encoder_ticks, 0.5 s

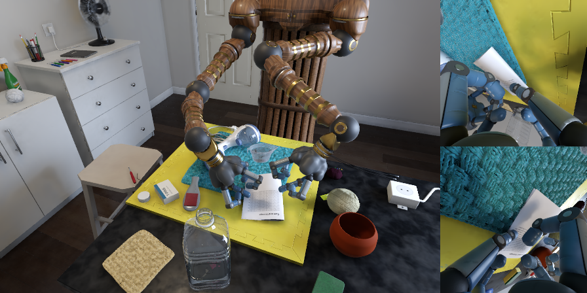R joints 14 67 -63 54 90 -88 -57, 811 37 784, -20 54 -82, 6 84 54, 14, tips 0 0 179, 34 0 132, 0 34 132, -34 0 132. L joints -39 94 107 98 -62 -93 -127, 771 152 819, 25 -52 -82, -34 74 -58, 15, tips 0 1 179, 34 0 132, 0 -34 132, -34 0 132. Torso joints 183. Camera 1476 240 1468, -75 -34 -57, -40 92 -3
2210,2806,1330,2664,3067,1050,1405,14,0,0,179,34,0,132,0,34,132,-34,0,132,1599,3114,3267,3164,1343,995,604,15,0,1,179,34,0,132,0,-34,132,-34,0,132,183

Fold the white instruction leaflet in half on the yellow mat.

2209,2806,1329,2662,3066,1051,1404,18,0,-3,180,34,0,132,0,34,132,-35,0,132,1567,3089,3290,3220,1374,989,565,15,0,0,179,34,-1,133,0,-35,132,-34,0,132,183
